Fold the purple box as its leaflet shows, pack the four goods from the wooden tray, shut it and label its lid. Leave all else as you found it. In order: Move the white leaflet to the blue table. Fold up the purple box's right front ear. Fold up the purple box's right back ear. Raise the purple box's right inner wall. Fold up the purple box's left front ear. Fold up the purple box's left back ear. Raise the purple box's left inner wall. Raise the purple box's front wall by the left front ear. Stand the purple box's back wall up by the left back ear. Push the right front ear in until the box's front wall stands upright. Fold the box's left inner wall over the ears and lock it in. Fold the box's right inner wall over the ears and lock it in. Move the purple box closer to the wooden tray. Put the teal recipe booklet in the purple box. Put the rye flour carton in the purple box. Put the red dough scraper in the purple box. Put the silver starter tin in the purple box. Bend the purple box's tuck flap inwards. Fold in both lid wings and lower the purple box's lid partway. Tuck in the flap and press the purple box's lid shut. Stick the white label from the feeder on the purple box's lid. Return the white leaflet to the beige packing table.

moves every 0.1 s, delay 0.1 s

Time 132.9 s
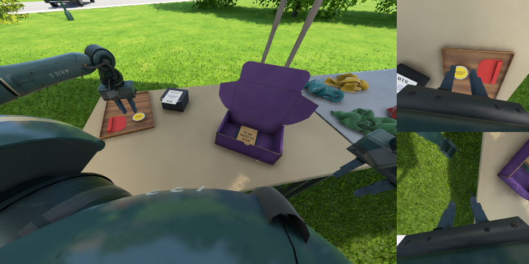C549 R587579280500600500459500591036e630530218 L424592361500600505401501484032e381536297 E526549

L446506507498492501500
L450512505498493500500
L454523504498493500500
L459530502499493500500
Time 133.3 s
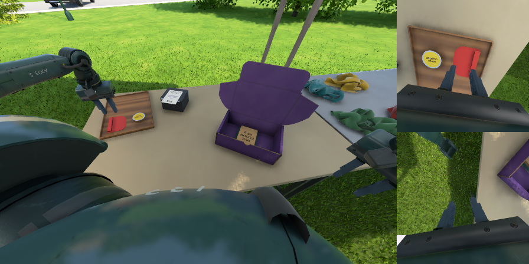C549 R587579280500600500459500591036e630530218 L401596364500600501404501473032e379534292 E526549

L475521500499496501500
L492507500500498501500
hold
hold
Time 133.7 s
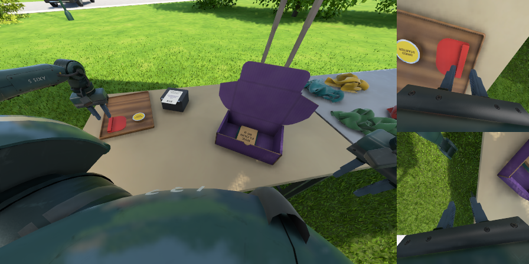C549 R587579280500600500459500591036e630530218 L392604364500600500405500468032e379534291 E526549

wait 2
L501499500
hold
L501500500
hold
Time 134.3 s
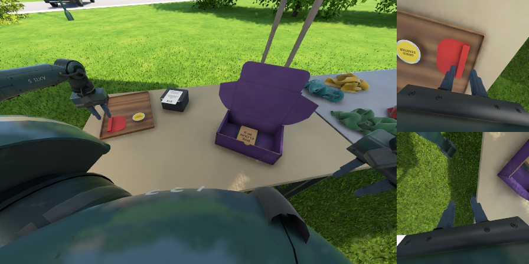C549 R587579280500600500459500591036e630530218 L393603364500600500405500468032e379533291 E526549

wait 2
L501510499
L501519498
L501520499
L500517500
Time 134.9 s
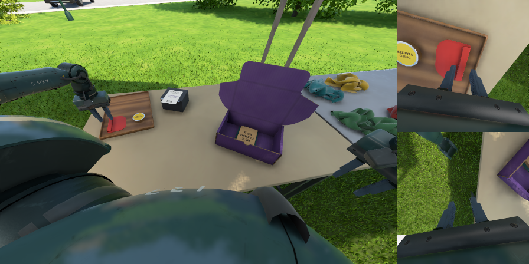C549 R587579280500600500459500591036e630530218 L393608364500600500405500468032e379534292 E526549

L499514500
L500510500
L500506500
hold
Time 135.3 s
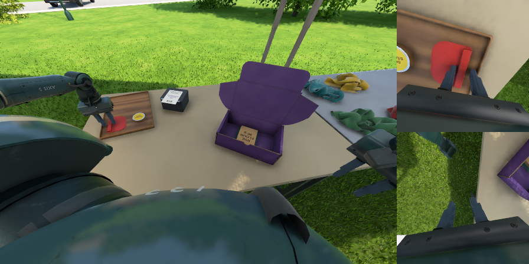C549 R587579280500600500459500591036e630530218 L393614364500600500405500468032e379535293 E526549

hold
L500499500500500500494
hold
L500500500500500500494
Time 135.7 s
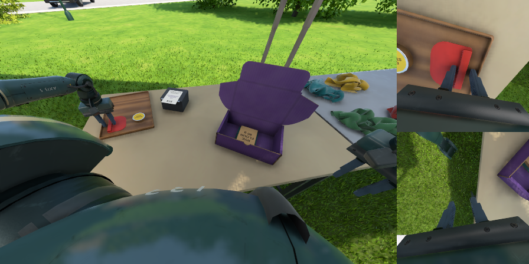C549 R587579280500600500459500591036e630530218 L393615364500600500405500468027e380535294 E526549

hold
L500500500500500500494
hold
L500500500500500500494
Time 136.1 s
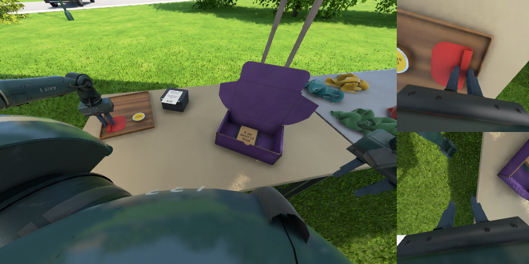C549 R587579280500600500459500591036e630530218 L393615364500600500405500468018e380535294 E526549

hold
L500500500500500500494
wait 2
L501484500
L503468500
L512462499500502500500e496499494
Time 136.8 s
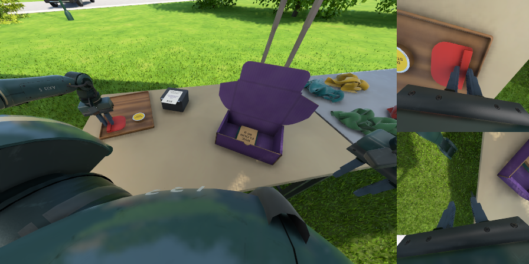C549 R587579280500600500459500591036e630530218 L393612364500600500405500468017e379534293 E526549

L523464500500505500500
L535469500499506500500
L545475498499507499500
L551485496500508499500
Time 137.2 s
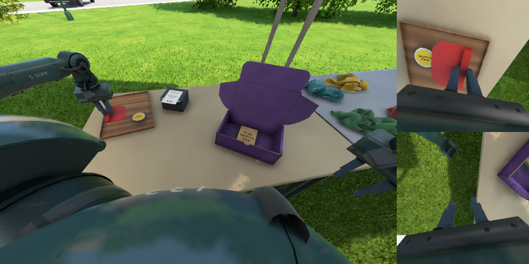C549 R587579280500600500459500591036e630530218 L403596364499600500404500473017e379534292 E526549

L553494495500508500500
L555498494500508500500
L556499494499508499500
L556499494499508499500
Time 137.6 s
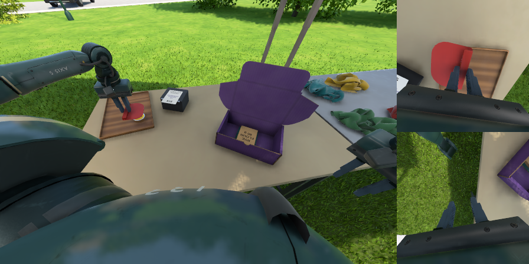C549 R587579280500600500459500591036e630530218 L426592361499600501401499485017e382537299 E526549

L557499494500508500500e519507529
L556500493500508500500
L557499493500508499500
L556500493500508499500
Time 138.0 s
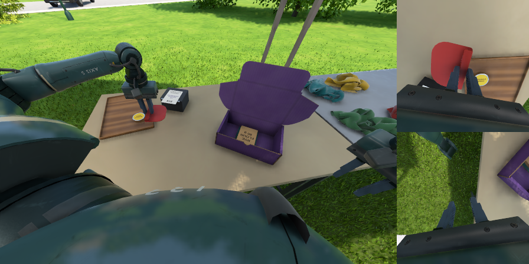C549 R587579280500600500459500591036e630530218 L451591358499600500400499498017e391540312 E526549

L556499493500508500500
L556499493500508500500
L556499494500508500500
L556499494500508499500
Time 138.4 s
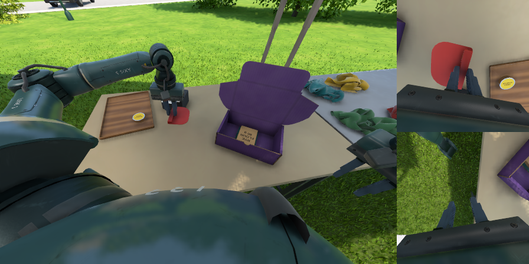C549 R587579280500600500459500591036e630530218 L476591355499600500401499510017e407544325 E526549

L556499493500508499500
L555500493500508500500
L555500493500508500500
L556499494500508499500
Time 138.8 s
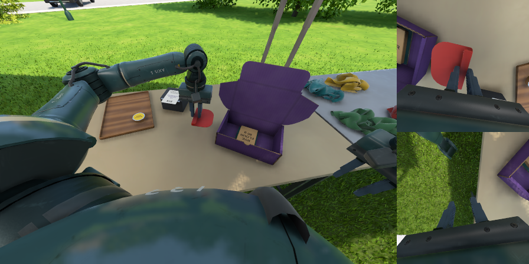C549 R587579280500600500459500591036e630530218 L504590352499600500403499524017e434547336 E526549

L556499493500508499500
L555500492500508500500
L553501490501508500500
L553502487501508499500
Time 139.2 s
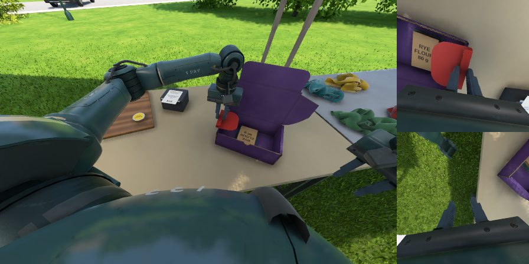C549 R587579280500600500459500591036e630530218 L525590349499600500406499534017e452547338 E526549

L550503485500507499500
L531502490
L510501496
L500500500
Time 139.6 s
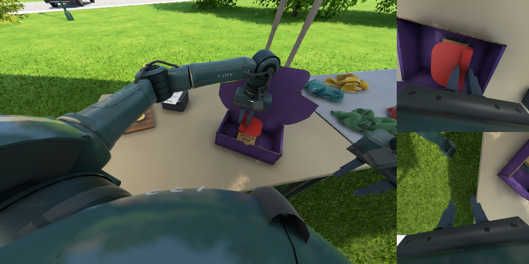C549 R587579280500600500459500591036e630530218 L545591343499600500410499543017e470546335 E526549

hold
L500500501500501500500
hold
L500509501
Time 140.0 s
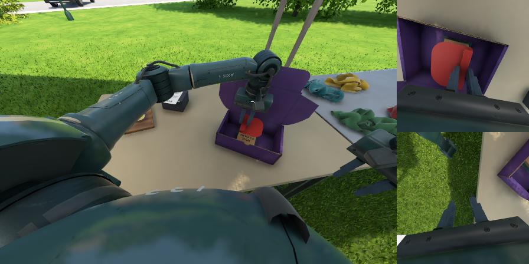C549 R587579280500600500459500591036e630530218 L545591343500600500410500543017e470546335 E526549

L501525503
L501536504
L501535503
L500527501
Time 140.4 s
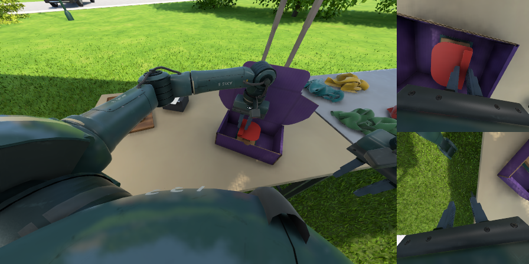C549 R587579280500600500459500591036e630530218 L545601344500600500410500544017e471550335 E526549

L500518500
L500510500500500500512
L500504500
hold
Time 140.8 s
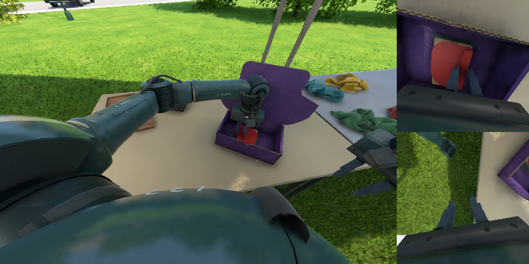C549 R587579280500600500459500591036e630530218 L546609344500600500410500544022e471554334 E526549

hold
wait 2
L499479498
L498458497500499500540
L493453499501499500540
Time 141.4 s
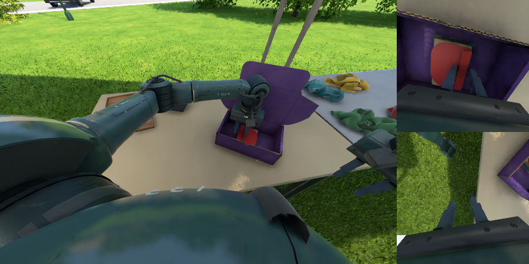C549 R587579280500600500459500591036e630530218 L545606344500600500410500544029e470553334 E526549

L485462501500499500540
L470477506499499500533
L455492512500498500500
L448498514500497500500
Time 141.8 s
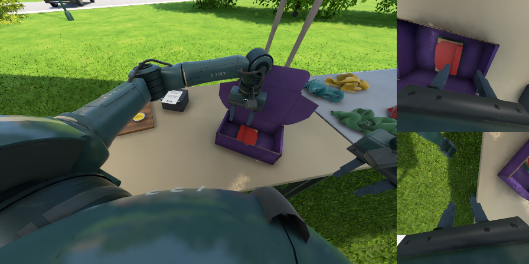C549 R587579280500600500459500591036e630530218 L538590345500600500409500542061e463545337 E526549

L447499514500497501500
L447499514500497501500
L446500513499497500500
L446500513499497500500
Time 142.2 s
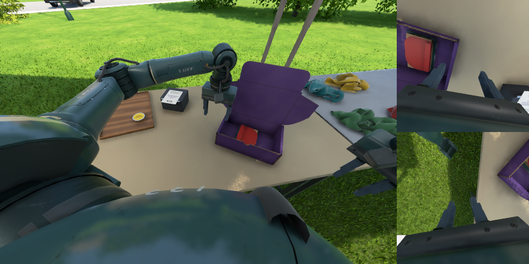C549 R587579280500600500459500591036e630530218 L515589351500600501408500538076e441546338 E526549

L447499514500497501500
L448499514500497501500
L447499514500497500500
L446499514500497500500
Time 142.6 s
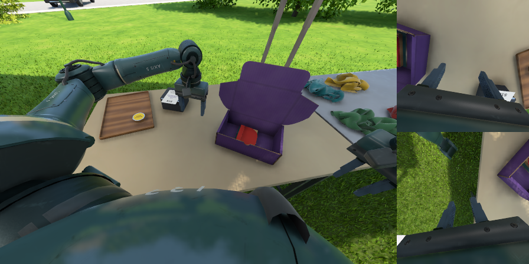C549 R587579280500600500459500591036e630530218 L491589357500600500406500534076e420545332 E526549

L447499514500497501500
L447499514500497501500
L447499514500497500500
L447499514500497500500
